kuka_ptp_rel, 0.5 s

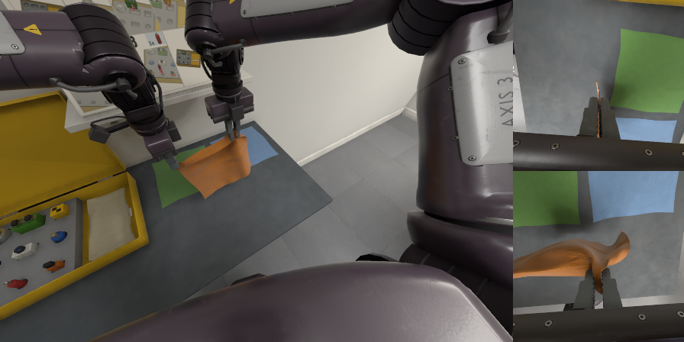R joints 131 11 -122 83 -72 42 -38, 524 -58 266, 0 0 -100, 27 -96 0, 9. L joints 134 26 -122 103 -72 35 87, 475 119 245, 0 0 -100, 96 27 0, 3. Torso joints 654. Base. Head -15 52. Camera 129 -19 598, 59 -16 -79, -26 -97 0

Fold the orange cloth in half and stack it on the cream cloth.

R: GRIP(6.6)
L: GRIP(4.3)
